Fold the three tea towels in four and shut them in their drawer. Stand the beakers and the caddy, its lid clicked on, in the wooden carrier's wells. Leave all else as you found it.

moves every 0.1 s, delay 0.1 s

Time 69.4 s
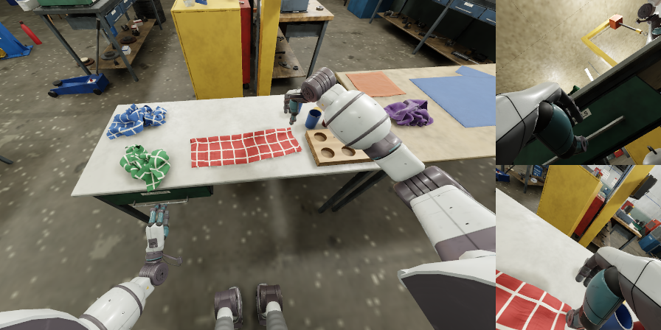C556 R549636412500600500490500599061t521517653i530599654m506599654e622604297 L401693314490528596502596472030t521467654i530417655m506417654e376626178

L500501500500500500500
hold
L500500500
L500500502
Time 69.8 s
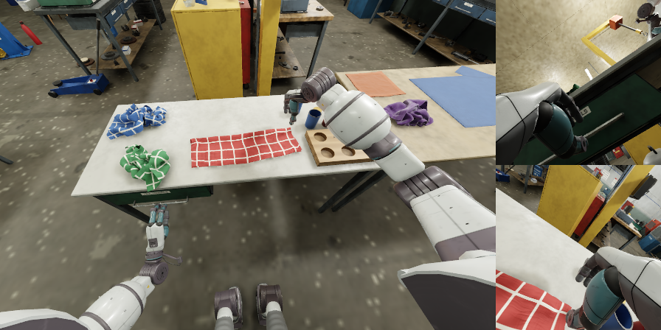C556 R549636412500600500490500599061t521517653i530599654m506599654e622604297 L400694315490528596502596473030t521467654i530417655m506417654e377627179

L499502504
L499503508
L499504511
L499504514
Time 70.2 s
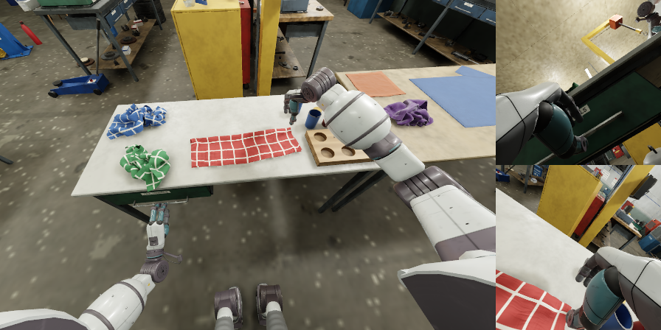C556 R549636412500600500490500599061t521517653i530599654m506599654e622604297 L400694317490527596502596473030t521467654i530417655m506417654e377628181

L498504514
L498502514e505506507
L498501513e505505506
L499500510e503503505
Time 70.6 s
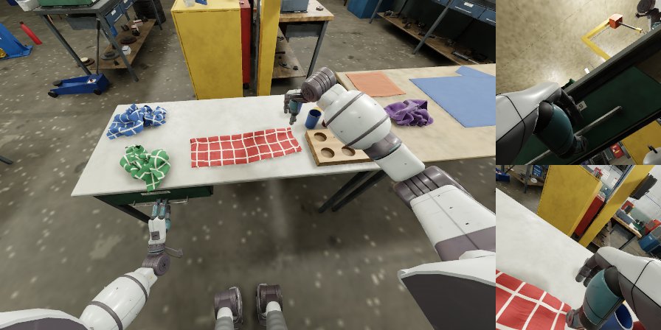C556 R549636412500600500490500599061t521517653i530599654m506599654e622604297 L399696323490527596502596473030t521467654i530417655m506417654e378630184

L499500507e501502505
L500501504e500501503
hold
hold
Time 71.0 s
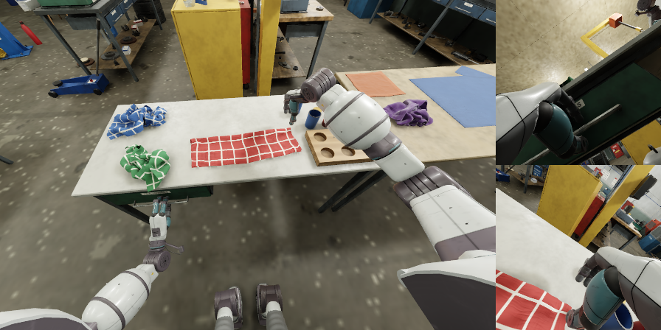C556 R549636412500600500490500599061t521517653i530599654m506599654e622605297 L399696325490528596502596472030t521467654i530417655m506417654e379632187

hold
Lt500494499i500504500m500503500
Lt500493499i500505500m500504500
Li500505500
Lt500496500i500505500m500504500
Li500505500m500504500
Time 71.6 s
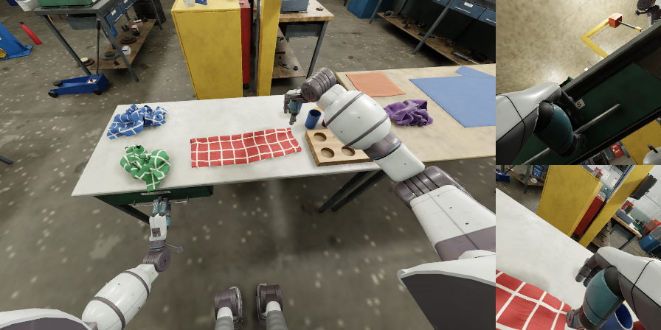C556 R549636412500600500490500599061t521517653i530599654m506599654e622605297 L399696325490528596502596472021t521462653i530422655m506420654e379632187

Lt500502500i500505500m500504500
Li500506500m500504500
Li500506500m500504500
Li500506500m500504500
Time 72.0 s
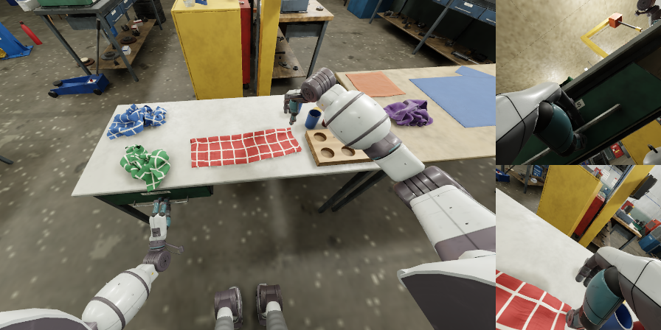C556 R549636412500600500490500599061t521517653i530599654m506599654e622605297 L399696325490528596502596472016t521462653i530427655m506424654e379632187

Li500506499m500505500
Lm500505500
Li500503500m500505500
Lm500505500
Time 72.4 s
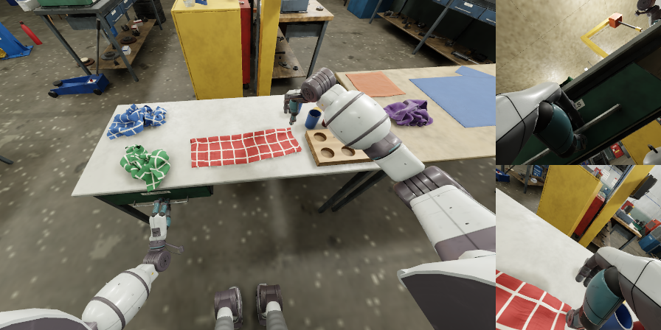C556 R549636412500600500490500599061t521517653i530599654m506599654e622605297 L399696325490528596502596472010t521463653i530435654m506430654e379632187

Lt501497500m500501500
Lt501487497i500507497m500503498
Lt500497500i500500499m500502500
Lt500496499i500503499m500501500
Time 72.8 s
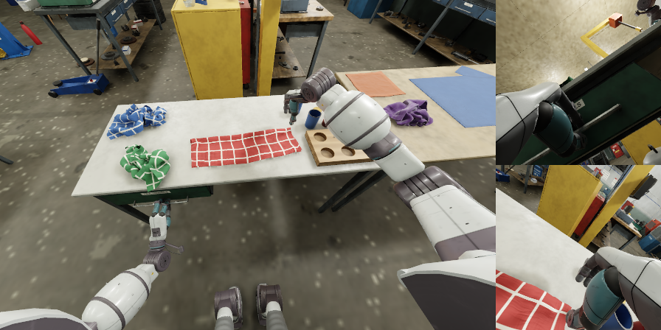C556 R549636412500600500490500599061t521517653i530599654m506599654e622605297 L399696325490528596502596472005t521461653i530437654m506434654e379632187

L500499500t501487497i499509497m500503499
Lt503476492i499516494m501506497
Lt503472490i499518492m501507496
Lt503472490i499518492m501507497
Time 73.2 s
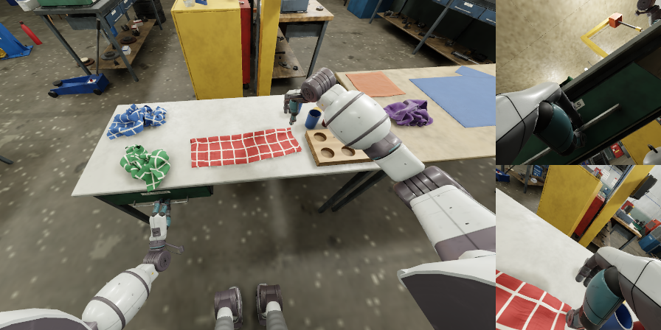C556 R549636412500600500490500599061t521517653i530599654m506599654e622605297 L399696325490528596502596472001t522459653i529438654m506437653e379632187

Li499518492
hold
hold
L501499496
L501499493
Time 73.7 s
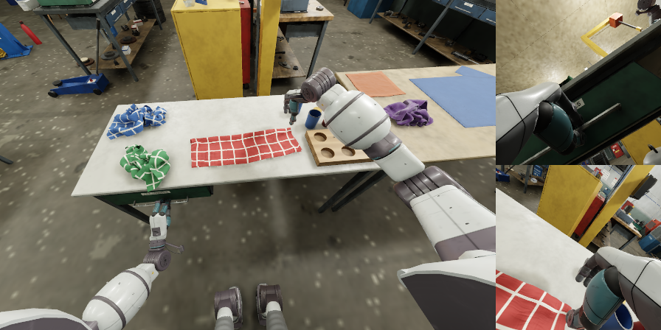C556 R549636412500600500490500599061t521517653i530599654m506599654e622604297 L399696326490528596503596473000t522457653i531439654m507438653e379632187

L502499489
L502499485
L503498482
L503498480
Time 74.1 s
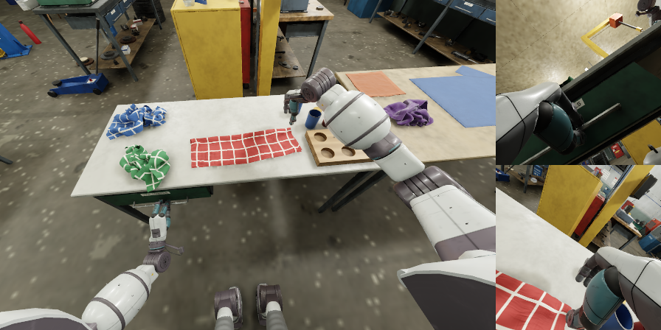C557 R549636412500600500490500599061t521517653i530599654m506599654e622604296 L399696324490527596503596473000t522457653i531438654m507438654e379631186

L503498479
L503498480
L503498482
L502498484
